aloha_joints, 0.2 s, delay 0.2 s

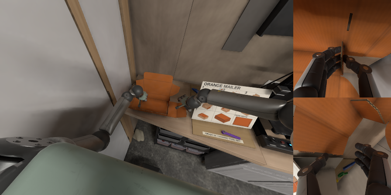R joints 84 31 -113 91 -43 -34 103, 665 -154 71, 56 2 -83, 63 63 45, 69, tips 0 -45 145, 23 42 147, 0 42 147, -23 42 146. L joints 19 10 -11 89 -29 -75 -46, 658 198 47, 49 2 -87, -6 100 -1, 0, tips 0 8 144, 23 -8 147, 0 -6 147, -23 -4 144. Torso joints 919. Base. Camera 127 17 716, 62 17 -76, 26 -97 0
[0.323, 0.179, -0.190, 1.561, -0.499, -1.316, -0.805, 0.00, 0.000, 0.008, 0.144, 0.023, -0.008, 0.147, 0.000, -0.006, 0.147, -0.023, -0.004, 0.144, 1.466, 0.543, -1.978, 1.583, -0.742, -0.585, 1.790, 0.55, 0.000, -0.045, 0.145, 0.023, 0.042, 0.147, 0.000, 0.042, 0.147, -0.023, 0.042, 0.146, 0.919, 0.000, 0.000, 0.000]

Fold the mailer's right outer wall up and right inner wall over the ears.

[0.327, 0.180, -0.201, 1.528, -0.498, -1.306, -0.809, 0.00, 0.000, -0.021, 0.126, 0.023, 0.007, 0.139, 0.000, 0.013, 0.138, -0.023, 0.007, 0.140, 1.540, 0.472, -1.957, 1.586, -0.834, -0.461, 1.661, 0.51, 0.000, -0.038, 0.144, 0.023, 0.046, 0.147, 0.000, 0.046, 0.147, -0.023, 0.046, 0.146, 0.918, 0.000, 0.000, 0.001]
